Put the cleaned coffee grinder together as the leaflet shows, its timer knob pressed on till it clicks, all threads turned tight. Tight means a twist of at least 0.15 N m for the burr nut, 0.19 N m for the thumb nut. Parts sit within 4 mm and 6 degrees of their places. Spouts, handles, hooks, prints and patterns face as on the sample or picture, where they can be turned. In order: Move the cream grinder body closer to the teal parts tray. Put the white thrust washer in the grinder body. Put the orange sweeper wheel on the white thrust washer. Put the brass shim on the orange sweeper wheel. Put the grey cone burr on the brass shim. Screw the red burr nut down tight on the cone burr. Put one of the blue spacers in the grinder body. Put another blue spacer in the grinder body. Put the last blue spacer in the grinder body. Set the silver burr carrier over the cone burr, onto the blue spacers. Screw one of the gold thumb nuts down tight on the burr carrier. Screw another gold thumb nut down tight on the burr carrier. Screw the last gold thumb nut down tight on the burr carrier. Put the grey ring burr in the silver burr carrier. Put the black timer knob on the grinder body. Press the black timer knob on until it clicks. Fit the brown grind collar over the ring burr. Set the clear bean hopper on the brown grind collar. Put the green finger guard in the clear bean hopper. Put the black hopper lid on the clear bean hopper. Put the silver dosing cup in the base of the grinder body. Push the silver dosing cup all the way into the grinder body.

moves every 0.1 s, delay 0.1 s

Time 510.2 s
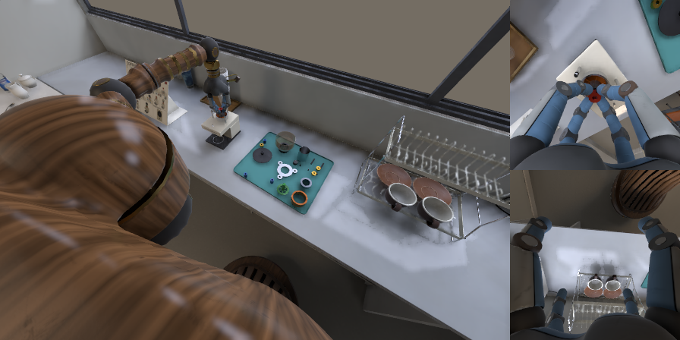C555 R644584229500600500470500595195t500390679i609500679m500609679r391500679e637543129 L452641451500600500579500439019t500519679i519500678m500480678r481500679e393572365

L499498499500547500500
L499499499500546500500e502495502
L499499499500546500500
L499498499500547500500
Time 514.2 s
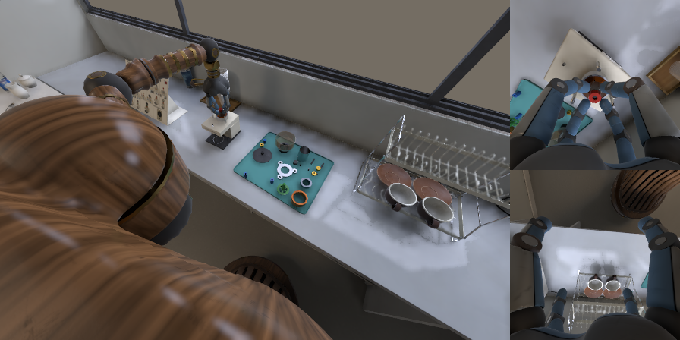C555 R644584229500600500470500595195t500390679i609500679m500609679r391500679e638542129 L452641451500600500413500549033t500526679i526500679m500474678r474500679e393567365

L500499499500454500500e503501502
L500499498500453500500
L499499498500453499500e501501501
L499500499500454499500
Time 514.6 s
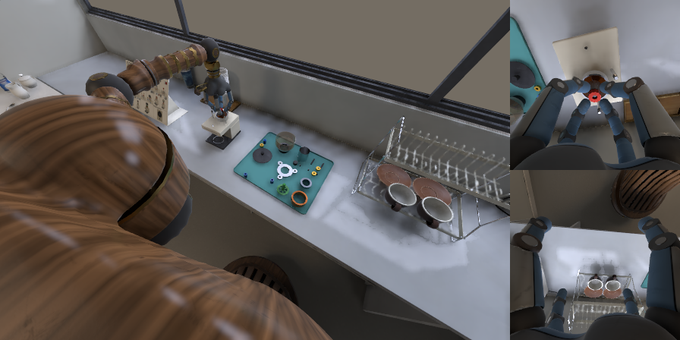C555 R644585229500600500470500595195t500390679i609500679m500609679r391500679e638543129 L453642451500600500402500479033t500526679i526500679m500474678r474500679e393568365

L499499499500454500500
L500499499500454500500e502501501
L500499499500454500500
L500498499500453500500e502502501
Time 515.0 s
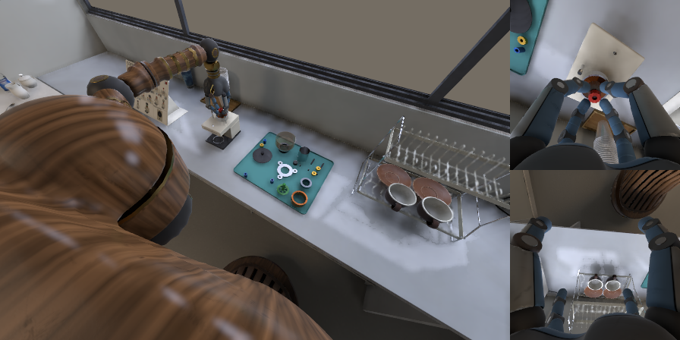C555 R644585229500600500470500595195t500390679i609500679m500609679r391500679e638543129 L452642451500600500440500420033t500526679i526500679m500474678r474500679e393569365

L500499499500453500500
L500498499500454500500e502502501
L500499499500454500500
L499499499500454500500e502502501
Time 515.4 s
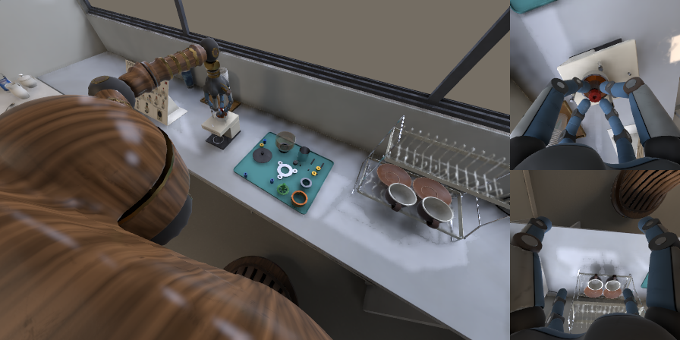C555 R644584229500600500470500595195t500390679i609500679m500609679r391500679e638543129 L452641451500600500508500400033t500526679i526500679m500474678r474500679e393570365

L499499498500454500500
L499499498501453500500e501502501
L500500498501453500500
L500499499500454499500e502504501
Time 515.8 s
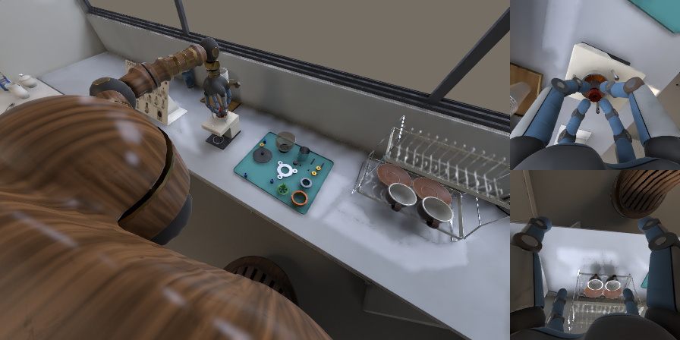C555 R644584229500600500470500595195t500390679i609500679m500609679r391500679e638542129 L452641451499600500572501431033t500526679i526500679m500474678r474500679e393571365

L500499499500454499500
L500499499500454500500e502502501
L500499499500454500500i499500500r501500499
L500498499500454500500t500495500i495500500m500504500r506500499
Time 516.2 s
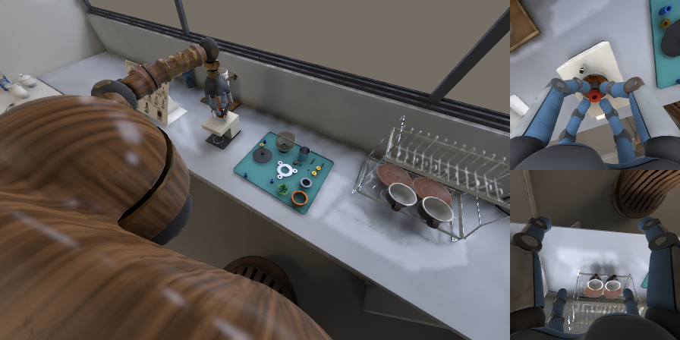C555 R644584229500600500470500595195t500390679i609500679m500609679r391500679e638542129 L452641451500600500600500495033t500526679i526500679m500474678r474500679e393573365

L499499499500453500500r505500500e502505500
L499500498500461500500t500495500i494500500m500504500r504500500
L500499499501480500500t500495500i494500500m500504500r505500500
L500499499t500501500i494500500m500504500r505500500
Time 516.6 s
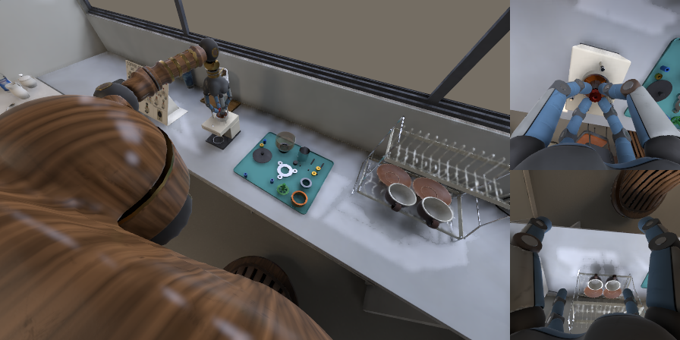C555 R644585229500600500470500595195t500390679i609500679m500609679r391500679e638543129 L452642451500600500584500554024t500522679i521500679m500478679r479500679e393576364

L499499499500499500500t500501500i500500499m500505500r500500499
Lt500495497i492500495m500505497r507500496
Lt500489495i485500492m500512493r514500492
L500499499500508500500t500485493i479500489m500518489r521500489
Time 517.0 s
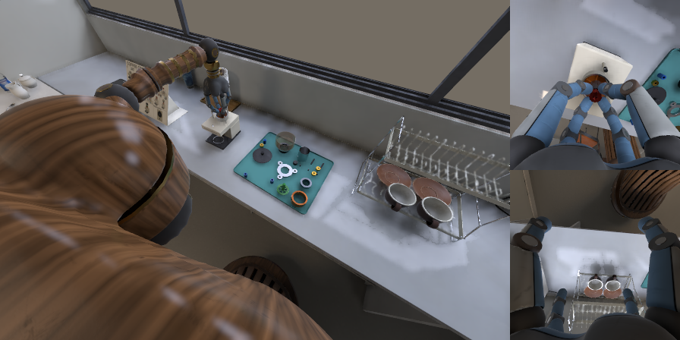C555 R644585229500600500470500595195t500390679i609500679m500609679r391500679e638543129 L452642451500600500583500556021t500521679i520500679m500480679r479500679e393576365

L500499499500527500500i480500489r520500489e501495501
L500499499500541500500
L500498499500546501500e502493502
L500499499500547500500
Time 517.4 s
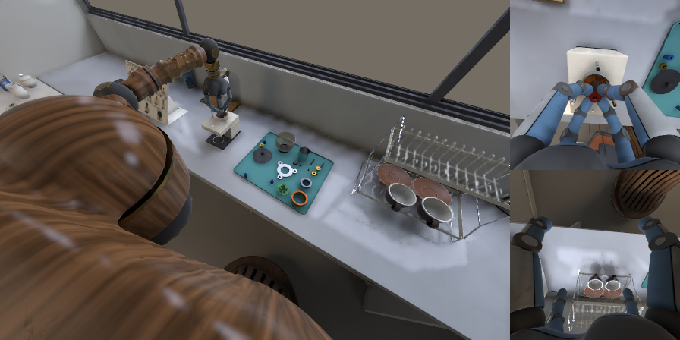C555 R644585229500600500470500595195t500390679i609500679m500609679r391500679e638543129 L452642451500600500597500523019t500519678i519500679m500481678r480500679e393574365

L499499499500547500500e501496501
L499498499500546500500
L500498499500546500500e502496502
L500499499500546500500
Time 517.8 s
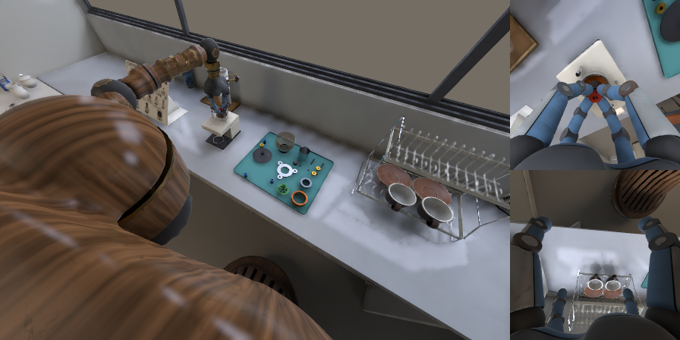C555 R644585229500600500470500595195t500390679i609500679m500609679r391500679e638543129 L452642451500600500584500445019t500519679i519500679m500481678r480500679e393572365

L500499499500547500500e502495502
L500499499500547500500
L500499499500546500500
L500498499500546500500e501497500
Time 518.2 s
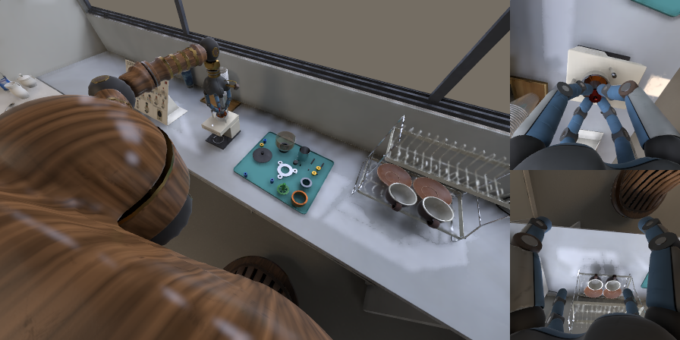C555 R644584229500600500470500595195t500390679i609500679m500609679r391500679e638542129 L453641451500600500526500404019t500519679i519500679m500481678r480500679e393570365

L500499499500547500500
L500499499500547500500e503496503
L500498499501546500500i480499489r520499489
L500498499501546500500e501498501
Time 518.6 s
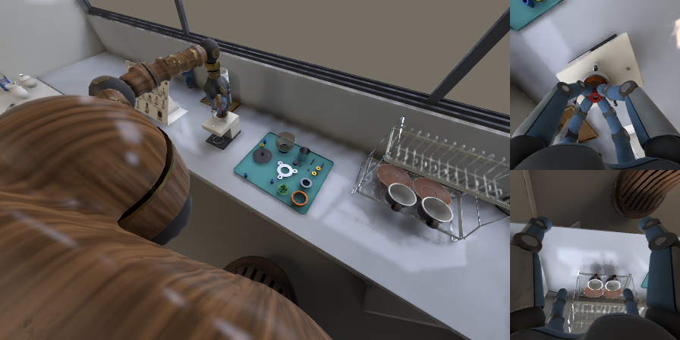C555 R644584229500600500470500595195t500390679i609500679m500609679r391500679e638542129 L453641451500600500456500410019t500519679i519500679m500481678r480500679e393569365

L500499499500547500500
L500499499500547500500e503496503
L501498499500546500500
L501499499500546500500
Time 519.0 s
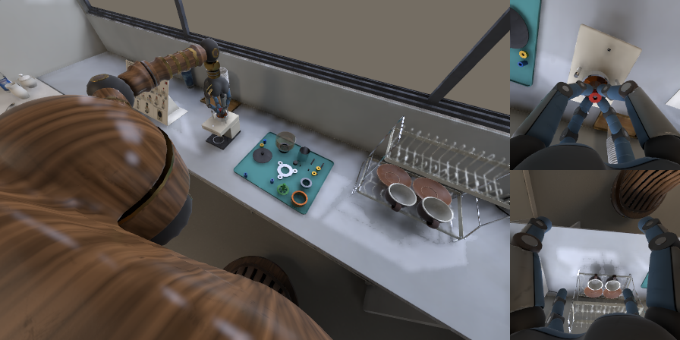C555 R644584229500600500470500595195t500390679i609500679m500609679r391500679e638542129 L453641451500600500408500461019t500519679i519500679m500481678r481499679e393568365

L501499499500547500500e502497501
L501499498501547500500
L500499498501546500500
L500498498500546500500e502498502
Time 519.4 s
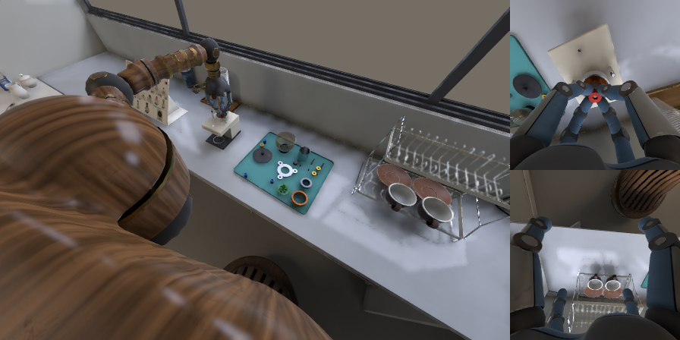C555 R644585229500600500470500595195t500390679i609500679m500609679r391500679e638543129 L453642451500600500405500532019t500519679i519500679m500481678r481499679e393568365

L501499498500547500500
L501499498500547500500e501499500
L500498498500546500500
L500499498500546500500e502498502
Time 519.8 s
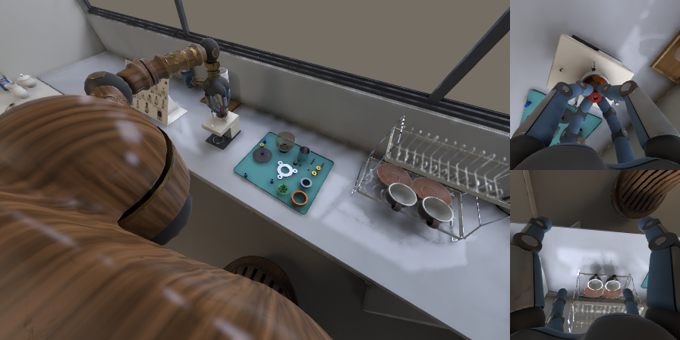C555 R644585229500600500470500595195t500390679i609500679m500609679r391500679e638543129 L452643451500600500450500586019t500519679i519500679m500481678r481499679e393568365

L500499498500547500500
L500498498500547500500t500493496i488499494m500509495r511500494e502499502
L500499498500546500500t500499500i499500500m500501500r501500500
L500499498500542500500t500501500i501500500m500499500r499500500e501500500
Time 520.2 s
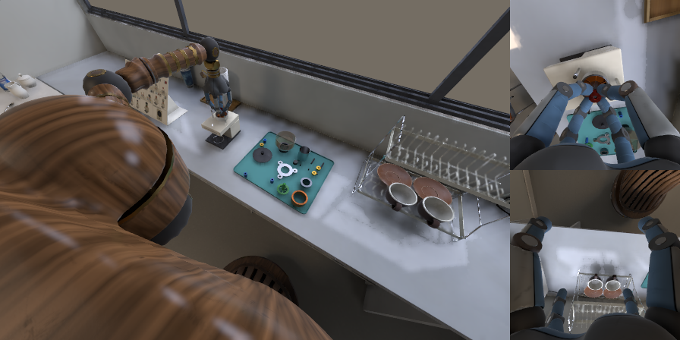C555 R644583229500600500470500595195t500390679i609500679m500609679r391500679e638542129 L452641451499600500519500598019t500519679i519500679m500480678r480499679e393565365

L500499498500525500500t500501500i501500500m500499500r499500500
Lt500502499i501500499m500498499r498500499
Lt500502499i502500499m500498499r498500499
Lt500505500i506500499m500495500r495500500
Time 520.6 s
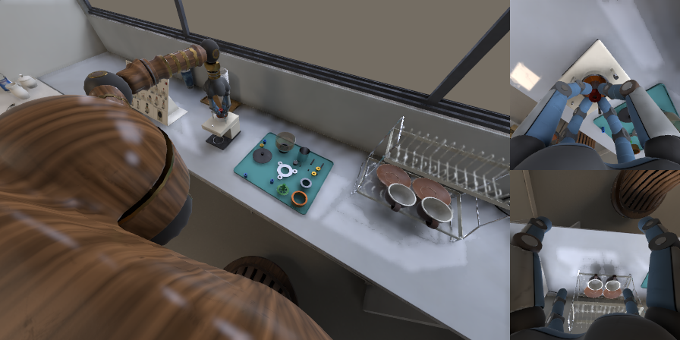C555 R644585229500600500470500595195t500390679i609500679m500609679r391500679e638543129 L453642451500600500548500588024t500522679i522500680m500479678r479500679e393567365

Lt500504500m500496501
L499499499500486500500i503500500
L500499499500466499500e503500503
L500499500500456499500
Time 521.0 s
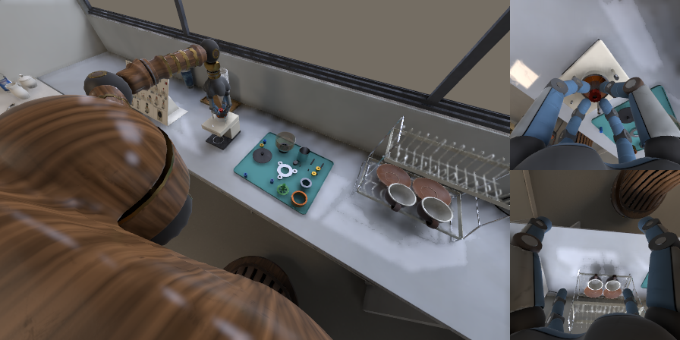C555 R644585229500600500470500595195t500390679i609500679m500609679r391500679e638543129 L452642451500600500533500594032t500526679i527500679m500474679r474500679e393567365

L499498499500454500500e502501501
L500499499500453500500
L500499499500453500500e502501501
L500500498500454500500
